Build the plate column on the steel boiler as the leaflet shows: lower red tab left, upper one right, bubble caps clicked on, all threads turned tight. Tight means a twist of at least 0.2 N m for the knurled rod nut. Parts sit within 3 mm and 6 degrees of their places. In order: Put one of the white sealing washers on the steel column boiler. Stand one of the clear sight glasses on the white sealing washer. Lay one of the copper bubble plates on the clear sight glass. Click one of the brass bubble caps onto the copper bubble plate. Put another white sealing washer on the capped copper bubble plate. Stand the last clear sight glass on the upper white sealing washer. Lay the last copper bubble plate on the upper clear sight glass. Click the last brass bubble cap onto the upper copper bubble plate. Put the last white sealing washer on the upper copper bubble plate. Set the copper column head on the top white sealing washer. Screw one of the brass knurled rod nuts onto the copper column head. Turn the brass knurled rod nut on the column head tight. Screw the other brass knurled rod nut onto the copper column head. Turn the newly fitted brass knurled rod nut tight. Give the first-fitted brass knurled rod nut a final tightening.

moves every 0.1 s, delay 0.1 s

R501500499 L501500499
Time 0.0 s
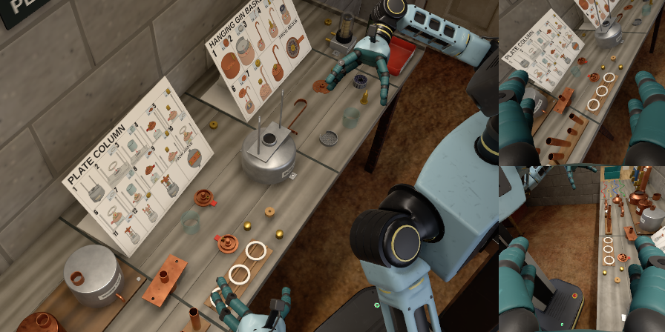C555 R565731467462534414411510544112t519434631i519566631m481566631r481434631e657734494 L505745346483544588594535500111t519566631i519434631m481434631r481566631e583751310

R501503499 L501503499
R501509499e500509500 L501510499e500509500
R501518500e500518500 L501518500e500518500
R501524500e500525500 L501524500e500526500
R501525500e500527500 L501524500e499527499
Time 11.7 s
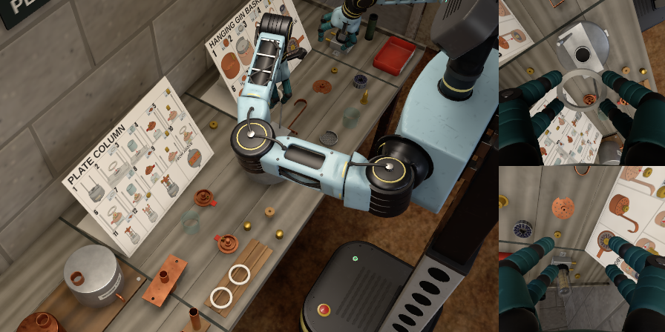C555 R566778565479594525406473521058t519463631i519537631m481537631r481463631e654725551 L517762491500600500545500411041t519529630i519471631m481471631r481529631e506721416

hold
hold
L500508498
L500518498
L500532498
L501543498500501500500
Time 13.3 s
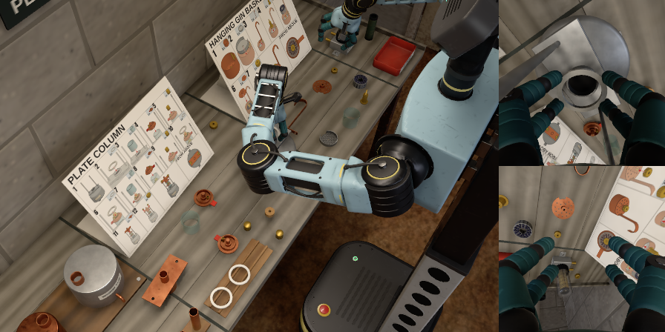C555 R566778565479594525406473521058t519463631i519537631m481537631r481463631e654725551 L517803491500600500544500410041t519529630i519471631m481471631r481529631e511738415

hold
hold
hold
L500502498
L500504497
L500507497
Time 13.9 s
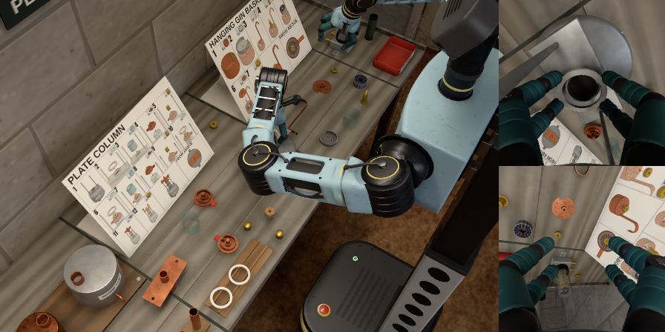C555 R566778565479594525406473521058t519463631i519537631m481537631r481463631e654725551 L517805491500600500544500410041t519529630i519471631m481471631r481529631e511739415

L500507498
L500506498
L501504499i501510498m501511497r501489497
hold
hold
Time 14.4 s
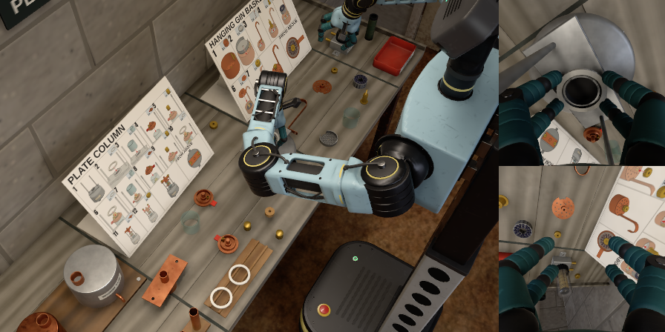C555 R566778565479594525406473521058t519463631i519537631m481537631r481463631e654725551 L517807491500600500544500410041t519529630i519471631m481471631r481529631e511740415

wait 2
Lt500497499i501505499m501506499r501494499
Lt499500500i500500501m500500501r500500501
Lt500502500i500498500m500498500r500502500
Lt500504500i500496500m500496500r500504500
hold
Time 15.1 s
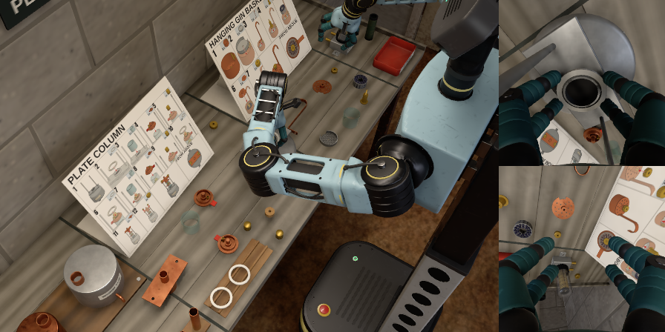C555 R566778565479594525406473521058t519463631i519537631m481537631r481463631e654725551 L517807491500600500544500410045t519531630i519469631m481469631r481531631e511740415

Lt500503500i500497500
Li500498500m500498500r500502500
Li500498500
hold
Lt500501500r500501500
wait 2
L500489498
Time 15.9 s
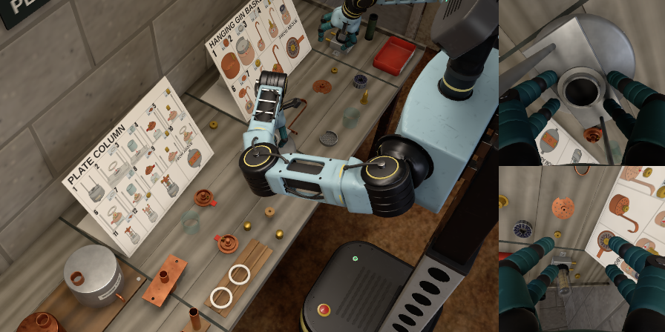C555 R566778565479594525406473521058t519463631i519537631m481537631r481463631e654725551 L517807491500600500544500410053t519535630i519466631m481465631r481534631e511740415

L500477498
L500461498
L500450498
L501441499e491474501
L501437499
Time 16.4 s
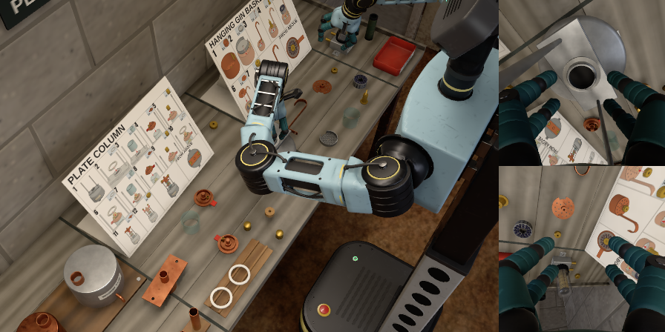C555 R566778565479594525406473521058t519463631i519537631m481537631r481463631e654725551 L517793491500600501544501410053t519535630i519465631m481465631r481535631e509735414

L501434499
L500434498t500502500i500498500m500498500r500502500
L499436497500499500500
L496442494500498501500i500498500r500502500
L489456486502497502500
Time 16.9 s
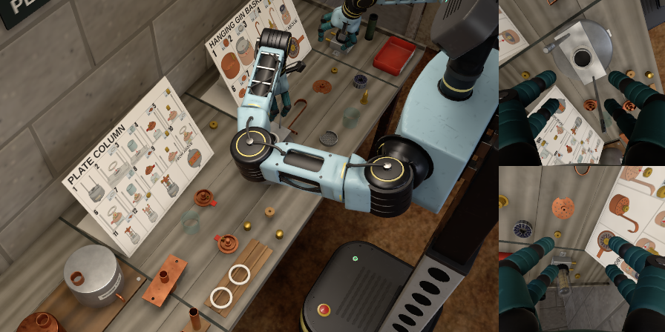C555 R566778566479594525406473521058t519463631i519537631m481537631r481463631e654725551 L517768490499600501545501411056t519536630i519464631m481464631r481536631e506724415

L480471476504495504500
L467486464509492507500
L458499453514489511500e484502432
L450512445518486513500e489508417
L447522441518484514500e497510410
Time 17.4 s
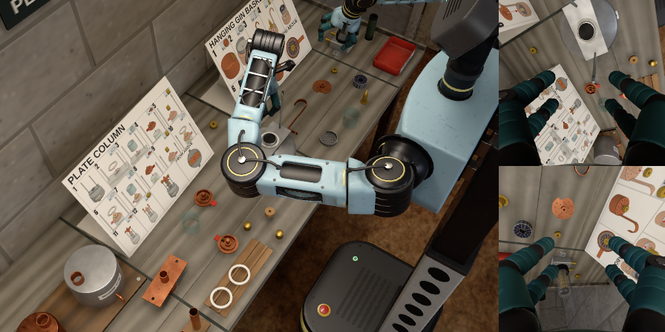C555 R566778565479594525406473521058t519463631i519537631m481537631r481463631e654725551 L504762477488598514554519418057t519537630i519463631m481464631r481536631e501723395

L447533441514483511500
L449543444508482507500
L453553449504481503500
L456561454502480501500
L459566457500480499500
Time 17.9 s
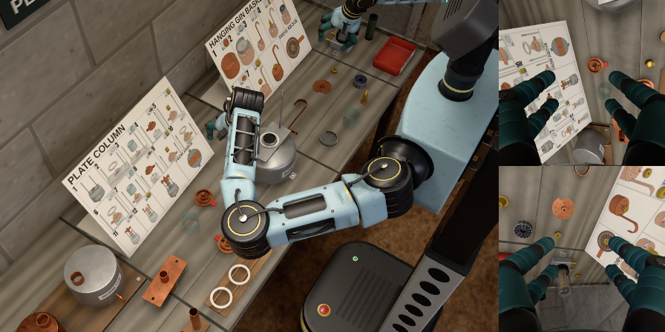C555 R566778565479594525406473521058t519463631i519537631m481537631r481463631e654725551 L483779456474594521570534437057t519537630i519463631m481464631r481537631e504728368

L461569459499480499500
L463570460499481499500
L464569462500483500500e507515493
L468563465501486501500e506513495
L473555470502489502500
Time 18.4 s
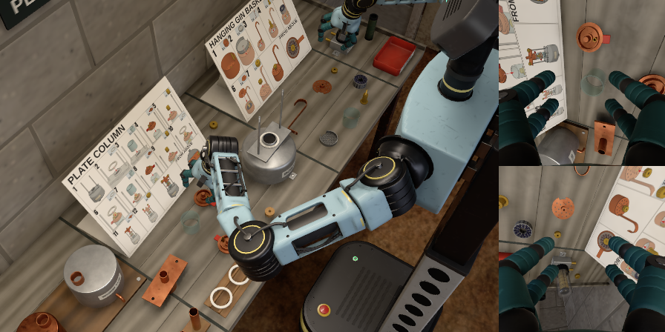C555 R566778565479594525406473521058t519463631i519537631m481537631r481463631e654725551 L468807441471595514584532456057t519537630i519463631m481464631r481537631e508735363

L480542476502492503500
L486530483502495502500
L492517490
L496508495501499501500
hold
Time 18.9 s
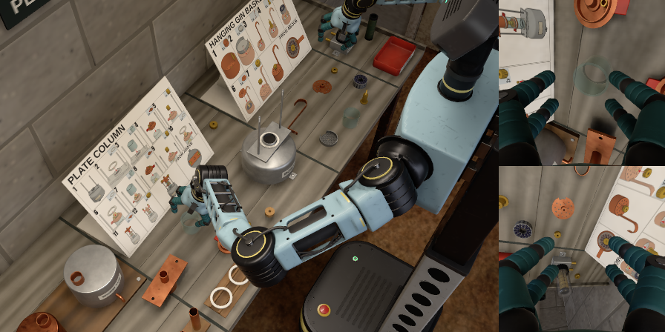C555 R566778565479594525406473521058t519463631i519537631m481537631r481463631e654725551 L462818434468594514586535463057t519537630i519463631m481464631r481537631e510738362

hold
L501500500
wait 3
L501500500
L501500501
hold
hold
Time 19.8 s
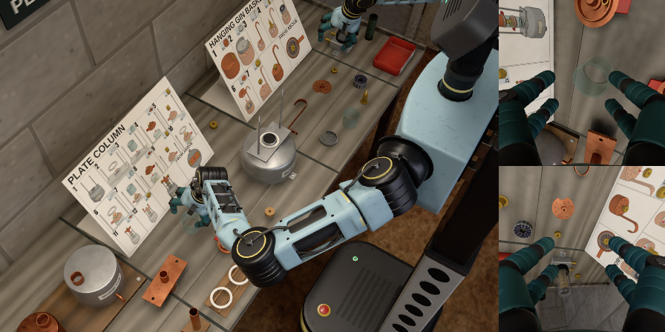C555 R566778565479594525406473521058t519463631i519537631m481537631r481463631e654725551 L462819435467593514586535463057t519537630i519463631m481464631r481537631e510738362

L501499500
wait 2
L501507498
L501516498
L501524498
L501528498
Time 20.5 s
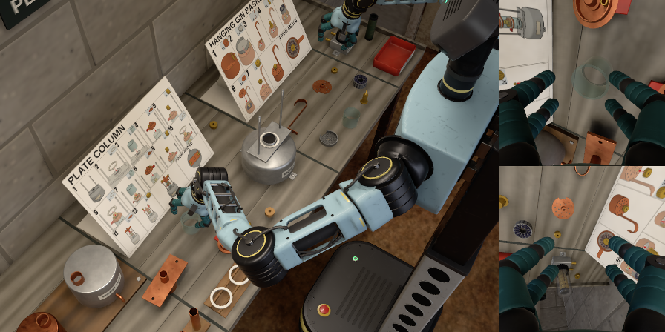C555 R566778565479594525406473521058t519463631i519537631m481537631r481463631e654725551 L462822435468594514586535463057t519537630i519463631m481464631r481537631e510740363

L501526499
L501522498
L501514499
hold
hold
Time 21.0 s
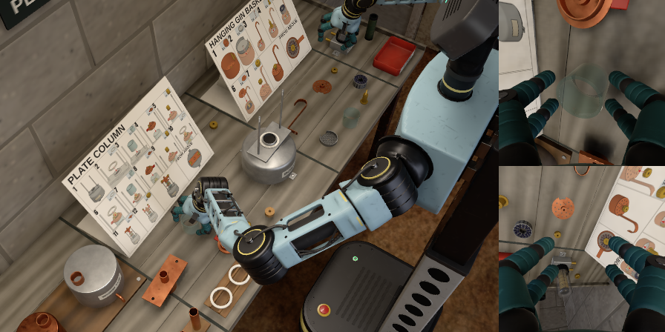C555 R566778565479594525406473521058t519463631i519537631m481537631r481463631e654725551 L462831434468594514586535463057t519537630i519463631m481464631r481537631e511743366

Lt500494500i500506500m500506500r500494500
Lt500488500i500512500m500512500r500488500
Li500512500m500512500r500488500
Lt500498500i500503500m500503500r500497500
Lt500498500i500505499m500506499r500494499
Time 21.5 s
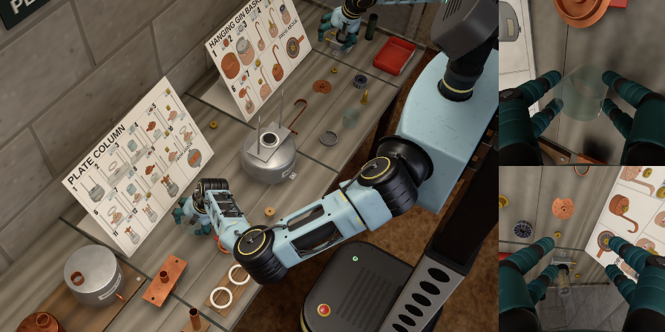C555 R566778565479594525406473521058t519463631i519537631m481537631r481463631e654725551 L462831434467594514586535463041t519528631i519471631m481470631r481529631e511743366

Lt500494498i500511497m500512497r500489497
Lm500513497r500487497
hold
Lm500511498
hold
hold
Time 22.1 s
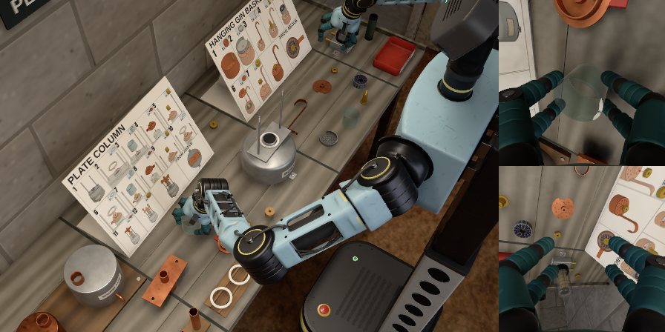C555 R566778565479594525406473521058t519463631i519537631m481537631r481463631e654725551 L462831434467594514586535463039t519528630i519473630m481472631r481529631e511743366

L500490500
L501478500
L501460501500501500500
L504446501500503500500
L507432505499506500500e495471485
L512423510499509500500
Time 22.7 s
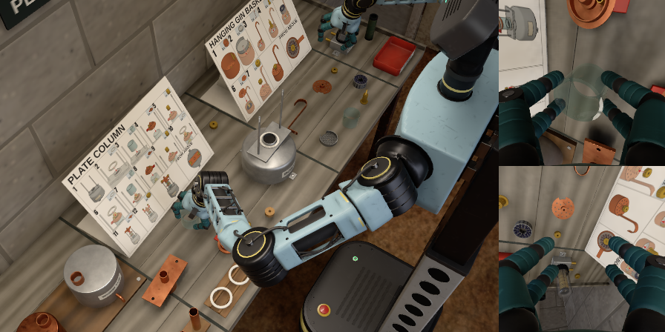C555 R566778565479594525406473521058t519463631i519537631m481537631r481463631e654725551 L463819435467593515585536461039t519528630i519473630m481472631r481529631e510737361

L517418516498511500500
L523418522497512500500
L529420528497513500500
L535425533498514500500
L541431538499515499500
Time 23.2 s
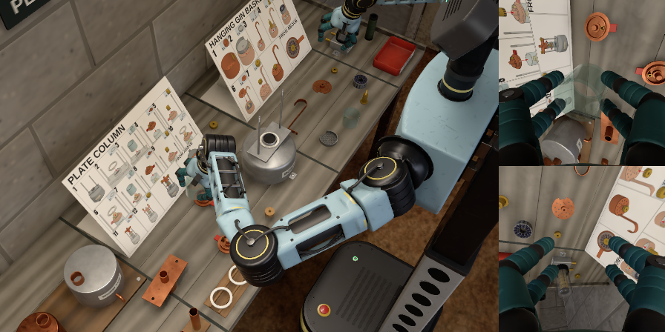C555 R566778565479594525406473521058t519463631i519537631m481537631r481463631e654725551 L470788443469594517578535448039t519528630i519473630m481472631r481529631e507728360

L545436543499515499500e486487531
L549443548500516499500e485486539
L553449551500516499500
L557458555501515498500
L560466557502515498500
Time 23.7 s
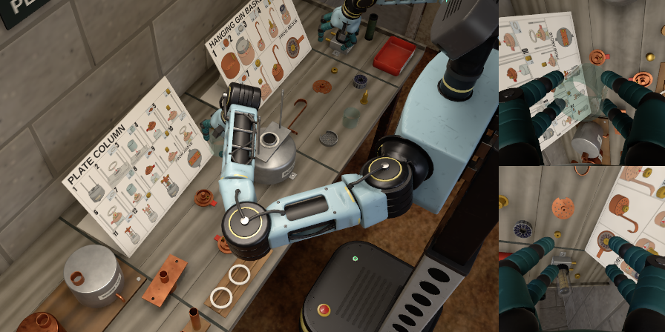C555 R566778565479594525406473521058t519463631i519537631m481537631r481463631e654725551 L488764461474594523566534433039t519528630i519473630m481472631r481529631e502723375

L561475558502514499500
L559483556502513499500
L553492550502510500500
L545501542502508500500e506498548
L532516530e506505532
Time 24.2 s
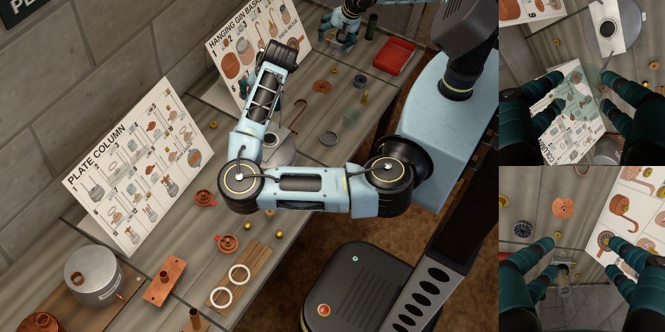C555 R566778566479594525406473521058t519463631i519537631m481537631r481463631e654725551 L511757484480594528554535423039t519528630i519473630m481472631r481529631e501722398

L520531518501504500500
L510547508
L504557502
L501563499
L500565498
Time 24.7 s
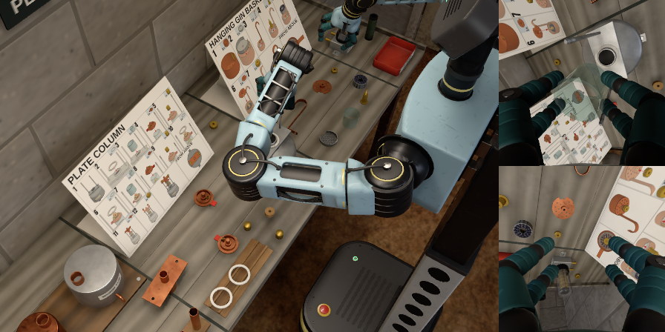C555 R566778565479594525406473521058t519463631i519537631m481537631r481463631e654725551 L517771491481594529551535421039t519528630i519473630m481472631r481529631e503729403

L500563497
L500559497e506522496
L500548497
L500536497
L500522497
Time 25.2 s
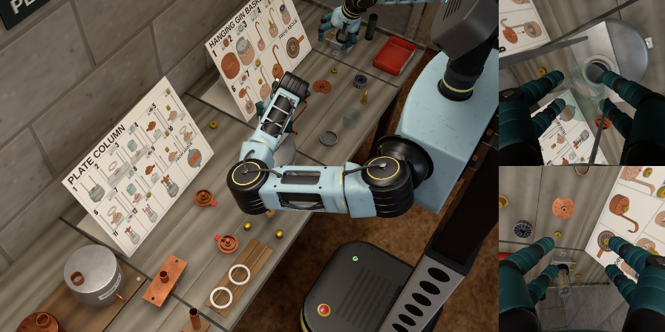C555 R566778565479594525406473521058t519463631i519537631m481537631r481463631e654725551 L517794491481594530550535421039t519528630i519473630m481472631r481529631e506738402

L500511497
hold
hold
hold
hold
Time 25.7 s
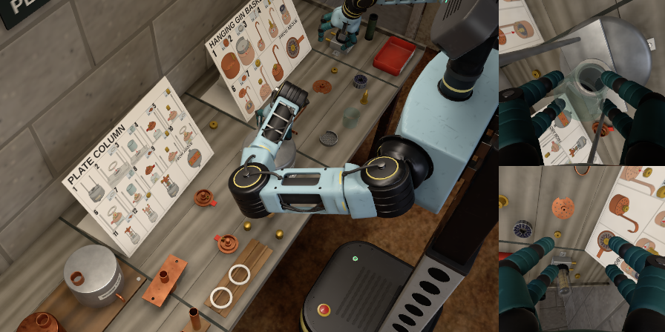C555 R566778565479594525406473521058t519463631i519537631m481537631r481463631e654725551 L517798491481593530550535421039t519528630i519473630m481472631r481529631e506739401

hold
hold
hold
L499499498
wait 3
L501500498499500500500
L502500498497500500500
L502502499
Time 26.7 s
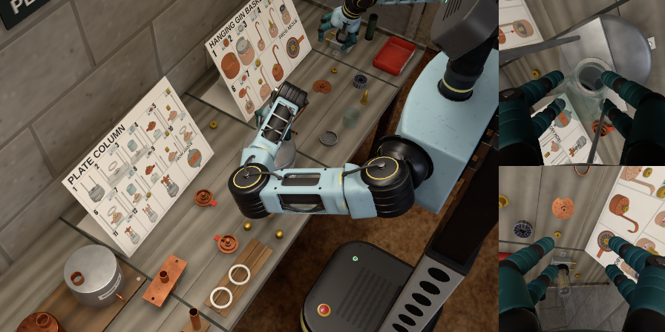C555 R566778565479594525406473521058t519463631i519537631m481537631r481463631e654725551 L517798490481594529550535421039t519528630i519473630m481472631r481529631e506739401

L501503499
L501505499
L501506499
L501507499
L500506499
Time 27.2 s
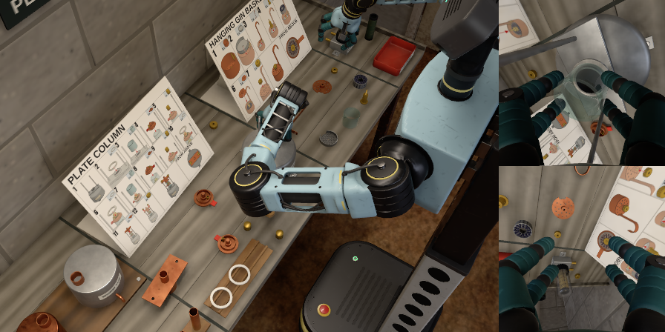C555 R566778565479594525406473521058t519463631i519537631m481537631r481463631e654725551 L518801491481594527550533420039t519528630i519473630m481472631r481529631e507740402

L500505498
L500503498
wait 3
Lt500497500i500504500m500505499r500494499
Lt500501500i500501500m500501500r500501500
Lt500502500i500498500m500498500r500502500
Lt500504500i500496500m500496500r500504500
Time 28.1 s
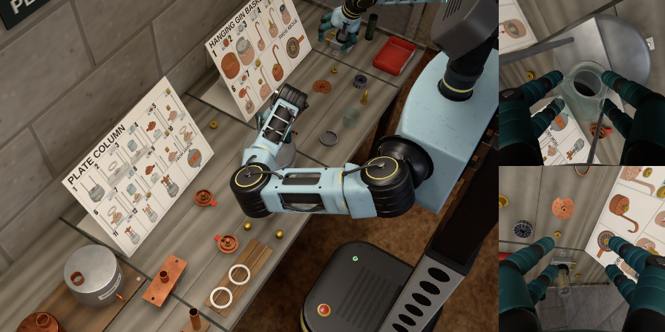C555 R566778565479594525406473521058t519463631i519537631m481537631r481463631e654725551 L517802490481594527550533420042t519530630i519471631m481470631r481531631e507741402

Lt500506500i500493500m500494500r500505500
L500500499t500506501i500493500m500493500r500505500
Lt500503501i500495500m500496500
Li500498500
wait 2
L501490498
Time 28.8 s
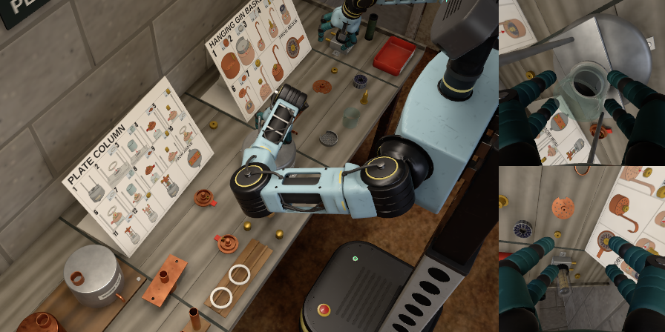C555 R566778565479594525406473521058t519463631i519537631m481537631r481463631e654725551 L517802490481594527550533420054t519535631i519465631m481465631r481536631e507741402

L501478498t499501500
L500462499
L500450499
L501442499e492474503
L501437498
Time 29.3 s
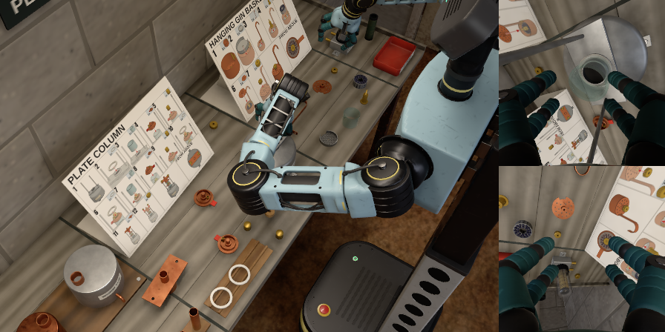C555 R566778565479594525406473521058t519463631i519537631m481537631r481463631e654725551 L517788490481594528550534420055t518536631i519465631m481464631r481536631e505735402

L501434498
L500434498
L498439497499501500500
L494446494498502500500
L483461487498504500500
